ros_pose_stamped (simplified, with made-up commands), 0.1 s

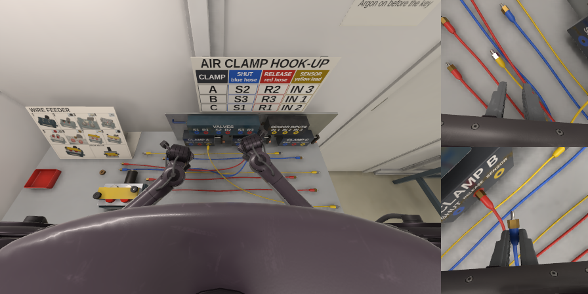R 452 -152 105, 23 -17 -96, -60 -80 0, 12. L 396 186 116, 20 21 -96, 72 -69 0, 22. Base. Head 0 60. Camera 121 0 778, 50 0 -87, 0 -100 0
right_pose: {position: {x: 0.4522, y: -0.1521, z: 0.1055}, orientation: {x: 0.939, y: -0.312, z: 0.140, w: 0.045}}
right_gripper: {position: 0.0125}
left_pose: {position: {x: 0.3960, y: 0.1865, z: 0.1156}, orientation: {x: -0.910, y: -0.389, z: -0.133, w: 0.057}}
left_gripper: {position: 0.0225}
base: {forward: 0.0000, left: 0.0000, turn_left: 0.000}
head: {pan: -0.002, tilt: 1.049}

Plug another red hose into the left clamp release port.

right_pose: {position: {x: 0.4565, y: -0.1409, z: 0.1040}, orientation: {x: 0.960, y: -0.237, z: 0.142, w: 0.034}}
right_gripper: {position: 0.0000}
left_pose: {position: {x: 0.3742, y: 0.2075, z: 0.1144}, orientation: {x: -0.874, y: -0.463, z: -0.127, w: 0.068}}
base: {forward: 0.0001, left: 0.0000, turn_left: 0.000}
head: {pan: -0.004, tilt: 1.046}
